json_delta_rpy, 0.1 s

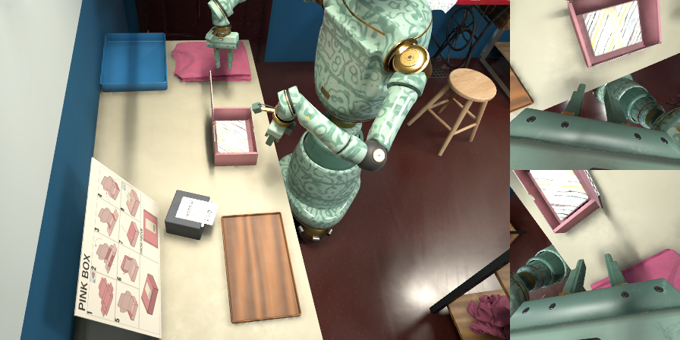R 480 -229 171, 1 25 -97, 77 -62 -15, 36. L 482 163 171, 1 -26 -97, -77 -62 16, 36. Base. Camera 1006 877 1123, -34 -51 -79, -89 45 10

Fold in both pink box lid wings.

{"right": {"position": {"x": 0.1, "y": -0.4, "z": -0.1}}, "left": {"position": {"x": -0.4, "y": -0.4, "z": 0.2}}, "base": {"forward": 2.0, "left": 5.9, "turn_left": -0.5}}
